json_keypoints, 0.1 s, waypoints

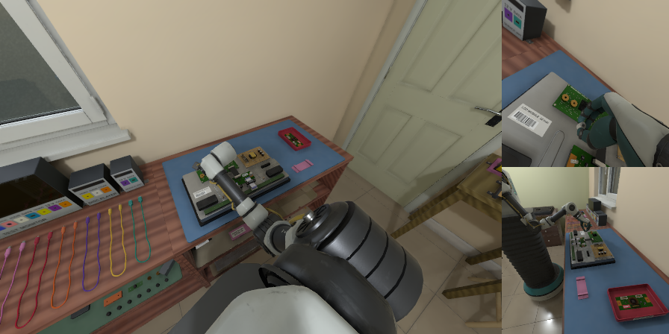R 536 -329 120, 1 0 -100, 97 -26 1, 5, tips 15 36 124, 24 57 125, 6 55 125, -10 42 57, -21 41 51. Base. Head -46 46. Camera 52 -62 713, 48 -50 -72, -72 -70 0
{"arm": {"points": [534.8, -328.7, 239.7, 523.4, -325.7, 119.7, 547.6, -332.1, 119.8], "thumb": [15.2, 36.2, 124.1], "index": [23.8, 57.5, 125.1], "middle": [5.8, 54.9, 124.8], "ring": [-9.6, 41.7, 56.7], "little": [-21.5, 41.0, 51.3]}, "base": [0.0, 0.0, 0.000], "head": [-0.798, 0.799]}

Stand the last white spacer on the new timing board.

{"arm": {"points": [487.2, -342.1, 236.1, 478.1, -338.1, 116.1, 497.4, -343.3, 116.1], "thumb": [15.5, 46.5, 120.9], "index": [22.6, 51.6, 123.1], "middle": [5.6, 50.2, 122.8], "ring": [-9.5, 41.5, 56.8], "little": [-21.0, 40.9, 51.4]}, "base": [-0.4, 0.1, 0.000], "head": [-0.784, 0.798]}
